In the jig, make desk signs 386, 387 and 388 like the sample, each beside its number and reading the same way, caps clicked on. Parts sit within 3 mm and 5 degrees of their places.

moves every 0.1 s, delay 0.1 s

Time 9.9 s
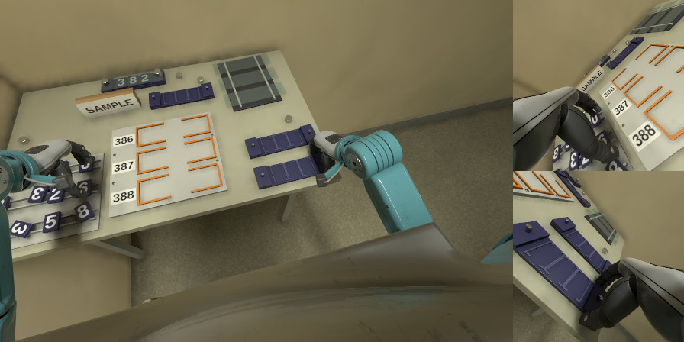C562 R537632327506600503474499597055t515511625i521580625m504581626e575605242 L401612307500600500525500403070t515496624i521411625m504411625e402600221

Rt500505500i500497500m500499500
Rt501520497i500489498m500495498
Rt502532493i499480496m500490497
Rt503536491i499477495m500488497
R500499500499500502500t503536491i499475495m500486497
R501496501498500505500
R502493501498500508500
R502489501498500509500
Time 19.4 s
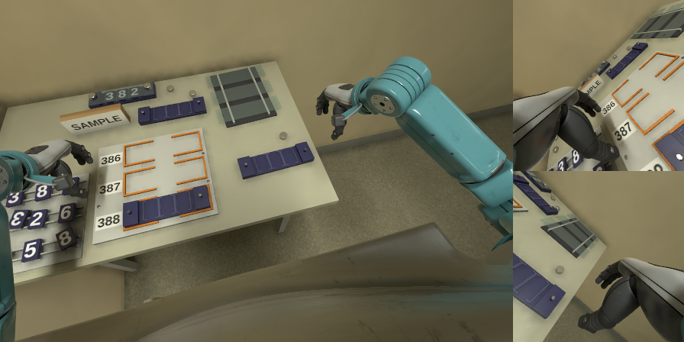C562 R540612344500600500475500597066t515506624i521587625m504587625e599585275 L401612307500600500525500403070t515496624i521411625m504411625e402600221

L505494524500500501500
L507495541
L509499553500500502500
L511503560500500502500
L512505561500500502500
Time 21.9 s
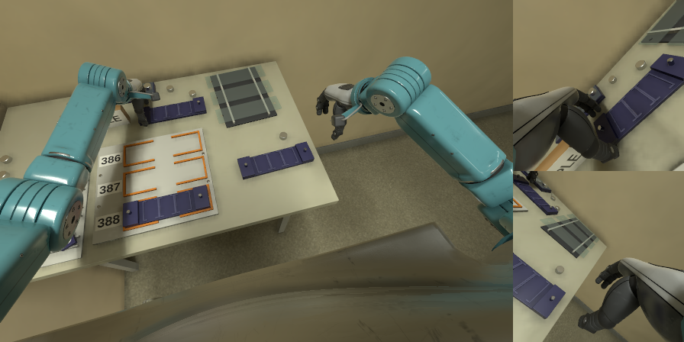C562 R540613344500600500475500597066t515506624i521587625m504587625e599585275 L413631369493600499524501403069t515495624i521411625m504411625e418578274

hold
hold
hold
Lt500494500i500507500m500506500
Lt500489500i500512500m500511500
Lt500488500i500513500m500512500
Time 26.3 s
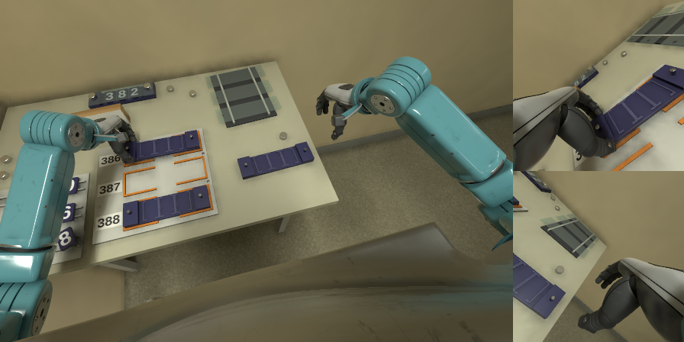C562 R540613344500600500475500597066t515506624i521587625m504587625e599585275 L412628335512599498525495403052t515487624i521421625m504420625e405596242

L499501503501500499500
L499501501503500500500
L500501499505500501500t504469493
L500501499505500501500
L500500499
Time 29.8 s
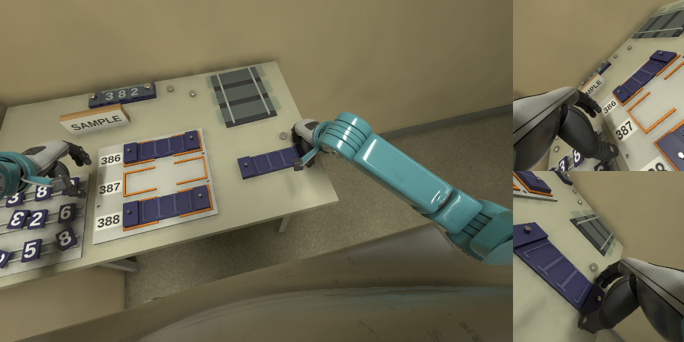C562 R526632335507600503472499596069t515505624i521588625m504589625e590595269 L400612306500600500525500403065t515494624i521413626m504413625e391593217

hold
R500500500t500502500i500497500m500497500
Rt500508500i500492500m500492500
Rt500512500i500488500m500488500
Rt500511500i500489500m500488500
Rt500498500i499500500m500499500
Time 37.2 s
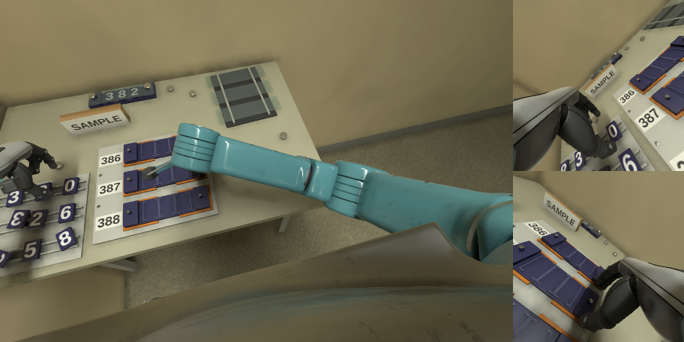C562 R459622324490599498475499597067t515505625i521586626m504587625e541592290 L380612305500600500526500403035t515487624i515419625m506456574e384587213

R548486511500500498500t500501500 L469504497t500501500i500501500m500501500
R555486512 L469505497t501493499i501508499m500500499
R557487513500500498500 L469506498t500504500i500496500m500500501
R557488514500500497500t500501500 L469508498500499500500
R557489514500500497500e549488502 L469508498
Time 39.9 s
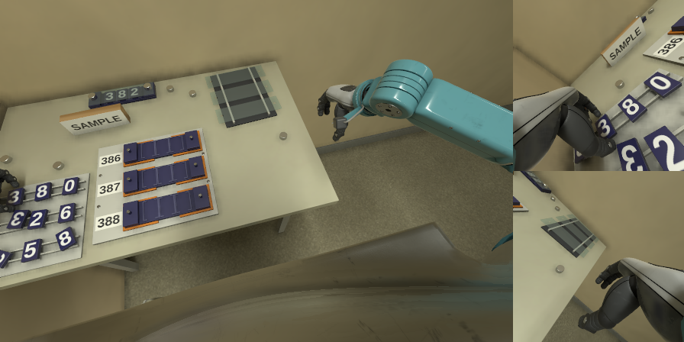C562 R540612343500600500475500597066t515506625i521587625m504587625e609570280 L348630302500600502528502404032t515486624i515421625m506456574e382584212

hold
hold
hold
hold
Lt500498500
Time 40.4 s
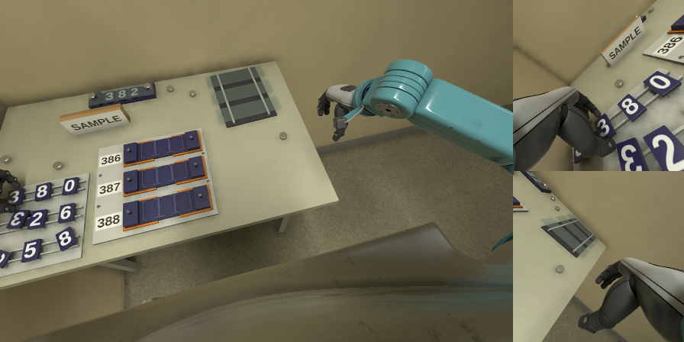C562 R540612343500600500475500597066t515506625i521587625m504587625e609570280 L347630302500600502528502404032t515486624i515421625m506456574e382584212

Lt500493500i500506500
Lt500487500i500511500
Li500511500
Lt500501500i500500501
Lt500500499i500501500m500500499
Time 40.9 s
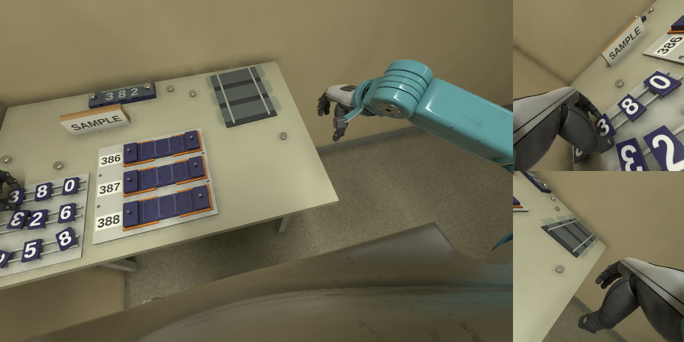C562 R540612343500600500475499597066t515506625i521587625m504587625e609570280 L347630302500600502528502404024t515480625i515425626m506456574e382584212

Lm500500497
L500500500t500496500i500504499
L500499500
L500492500m500500499
L500483500m500500499
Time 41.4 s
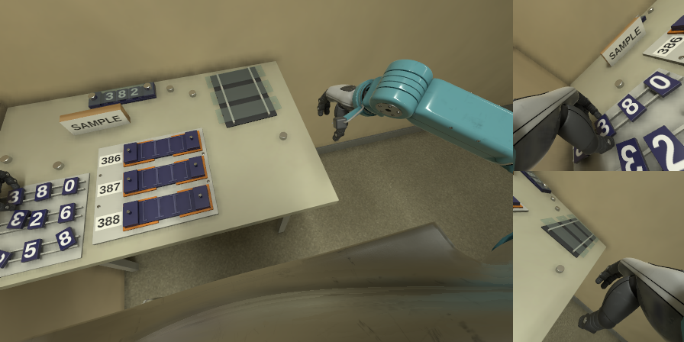C562 R540612343500600500475500597066t515506625i521587625m504587625e609570280 L348629302500600502528502404025t515481625i515425625m506456571e381584212

L509481505
L524486511
L539490518
L550490524
L555491527500501500500
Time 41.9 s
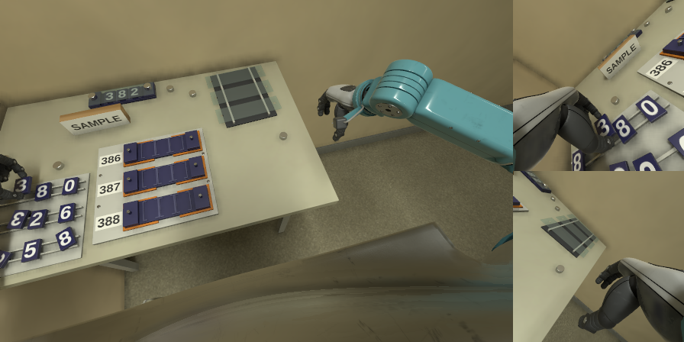C562 R540612343500600500475500597066t515506625i521587625m504587625e609570280 L362621309500600502528502404025t515481625i515425625m506456571e383586216

L557493527
L557495527
L557496527500501499500
L557498527
L557500527500501500500
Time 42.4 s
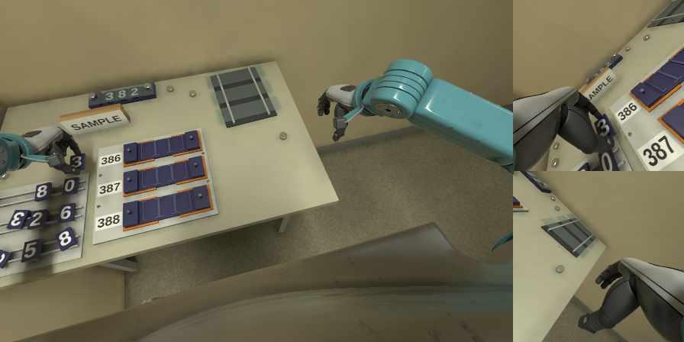C562 R540612343500600500475500597066t515506625i521587625m504587625e609570280 L393619323500600501527501404025t515481625i515425625m506456571e393593230

L558502527500501500500
L557504527500501500500
L549507523500501500500
L537509517
L521511510
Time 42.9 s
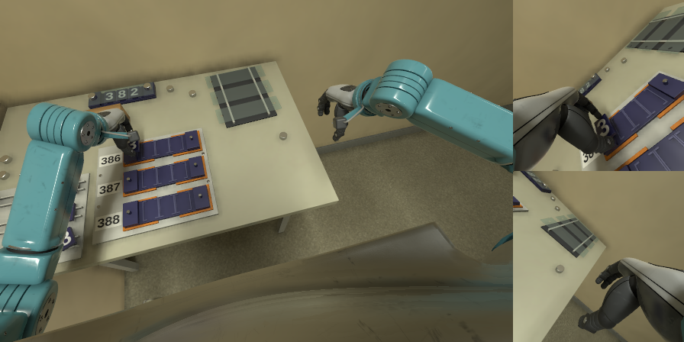C562 R540612343500600500475500597066t515506625i521587625m504587625e609570280 L419622336500600501525501403025t515481625i515425625m506456571e408596244

L508511504
L501509501
L500506500
hold
hold
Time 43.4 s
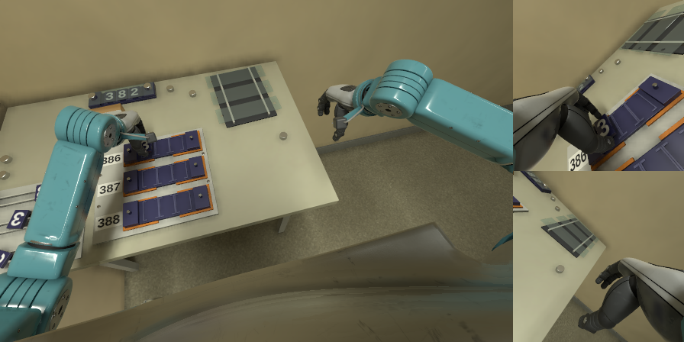C562 R540612343500600500475500597066t515506625i521587625m504587625e609570280 L421626337500600501525501403025t515481625i515425625m506456571e410597245

L500501499
L500504499496501504500
L500506499492502508500
L501506500493501506500
L501505500
L501503501
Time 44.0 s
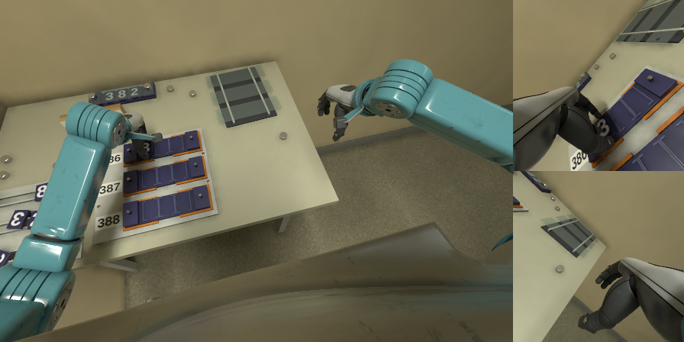C563 R540612343500600500475500597066t515506625i521587625m504587625e609570280 L421628336492599493524495403025t515481625i515425625m506456571e411596248

L502501502
L502500504
L502501504501500500500
L501502501506499496500
L499503498510499492500
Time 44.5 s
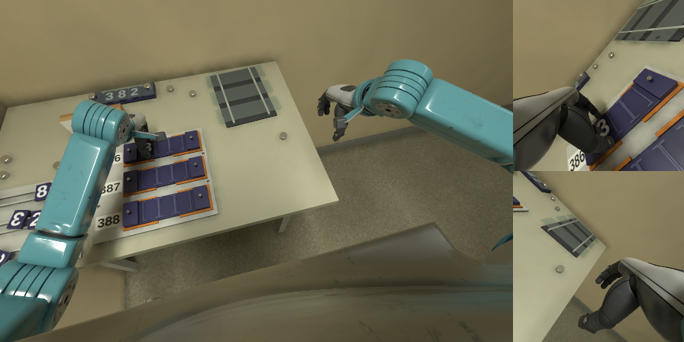C562 R540612343500600500475500597066t515506625i521587625m504587625e609570280 L422629338493600494524496403025t515481625i515426625m506456571e412597247

L497502497507501493500
L498501498503503497500
hold
hold
hold
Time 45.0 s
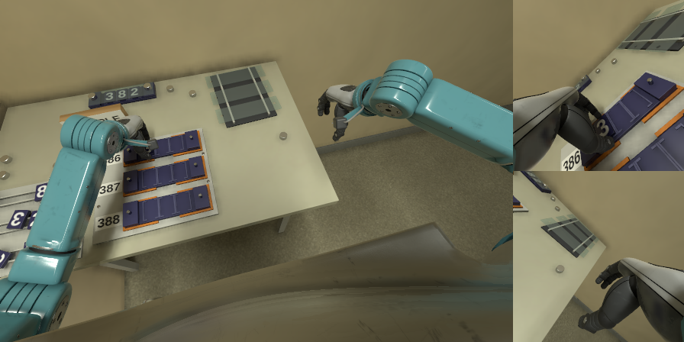C562 R540612343500600500475500597066t515506625i521587625m504587625e609570280 L422629337501600503522503403025t515481625i515425625m506456570e410598243

hold
hold
L500501499
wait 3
Lt500498500i500502500
Lt500501500i500501500
L500500499i500499500
Lt500502500i500498500
Lt500503500i500498500
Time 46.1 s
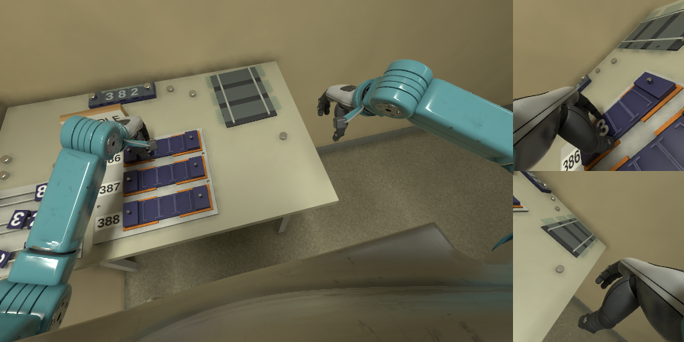C562 R540612343500600500475500597066t515506625i521587625m504587625e609570280 L422629337501600503522503403026t515482625i515424625m506456570e410598242

Lt500504500i500497500
Lt500504500i500497500
Lt500503500i500498500m500500501
Lm500500502
Lm500500503
hold
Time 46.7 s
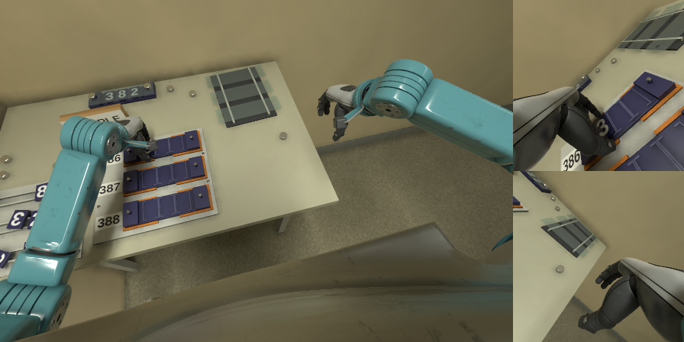C562 R540612343500600500475499597066t515506625i521587625m504587625e609570280 L422629337501600503522503403033t515486625i515420625m506456573e410598242

L500499500m500500502
L499492500
L499481500
L492478496
L480483489499499500500
L465489482499498500500
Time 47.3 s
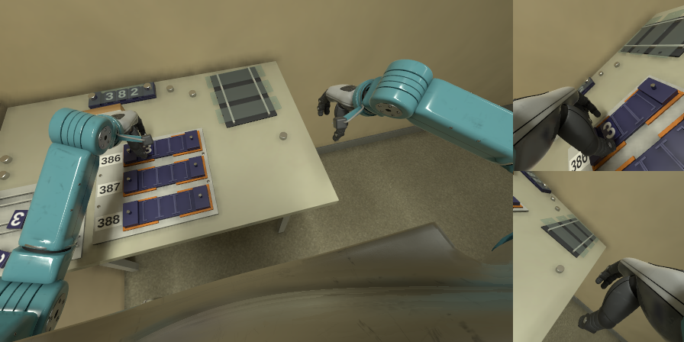C562 R540612343500600500475499597066t515506625i521587625m504587625e609570280 L419622335500600503523503403033t515486625i515420625m506456574e407597242

L453490476
L447491472499498500500
L446493471499498500500
L446496471499498500500
L445499471500498501500
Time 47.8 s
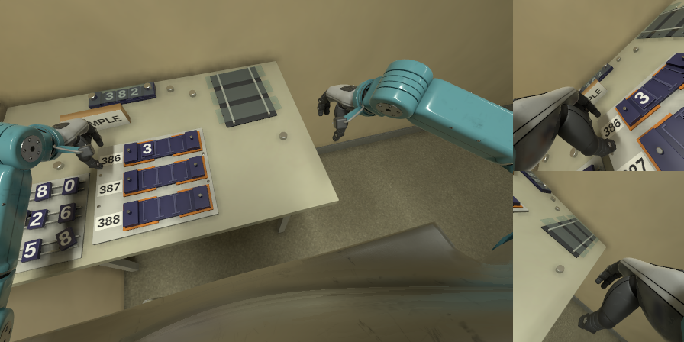C562 R540612343500600500475499597066t515506625i521587625m504587625e609570280 L394618322501600502526502403033t515486625i515420625m506456574e392592227

L445502471500497501500
L446504471499497500500
L453507475499498500500
L464510482
L478512489
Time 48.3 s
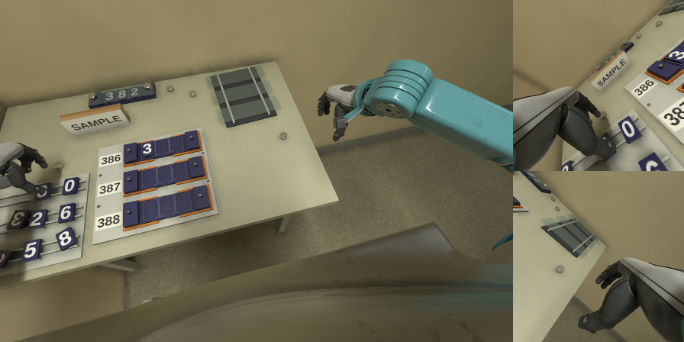C562 R540612343500600500475499597066t515506625i521587625m504587625e609570280 L367620308500600501530501405033t515486625i515420625m506456574e383586213

L490511495500499500500
L498509498
L501505500
L501503500
hold
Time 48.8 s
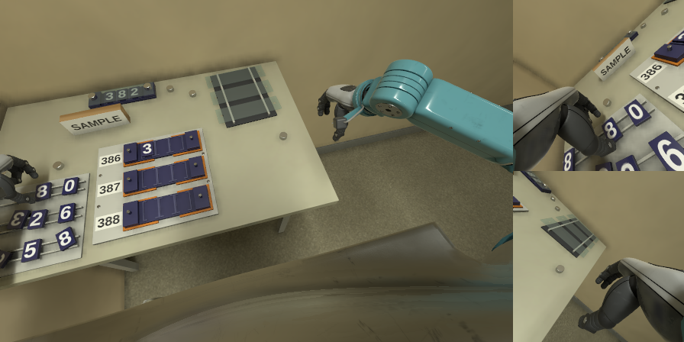C562 R540612343500600500475500597066t515506625i521587625m504587625e609570280 L363624306500600501530501405033t515486625i515420625m506456574e384586212

hold
hold
L500505501
L500510502
L500512501
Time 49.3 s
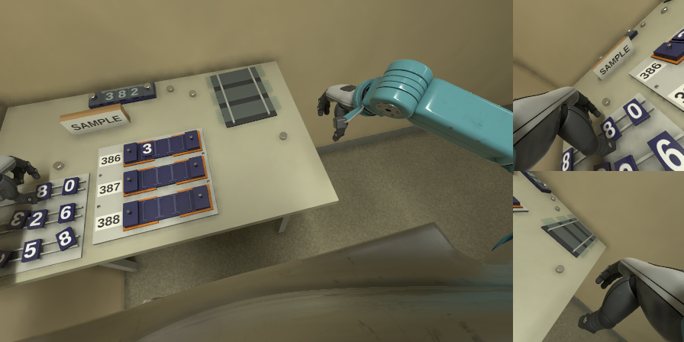C562 R540612343500600500475499597066t515506625i521587625m504587625e609570280 L363626306500600501530501405033t515486625i515420625m506456574e384587212

L500510500
L500508500
L500506500
L500504500
hold
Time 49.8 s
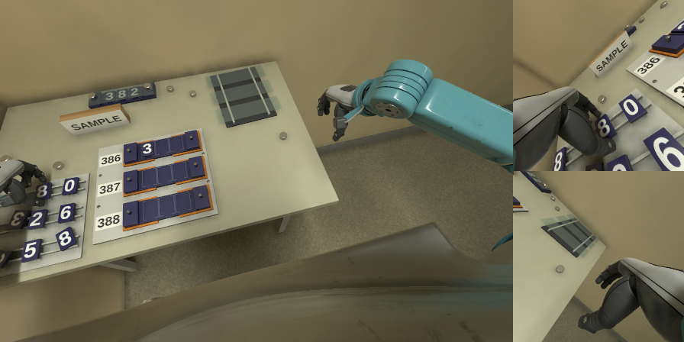C562 R540612343500600500475500597066t515506625i521587625m504587625e609570280 L363630306500600501530501405033t515486625i515420625m506456574e385588212

L500500500
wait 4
L500499500
hold
hold
hold
Lt500494500i500506500
Lt500489500i500511500
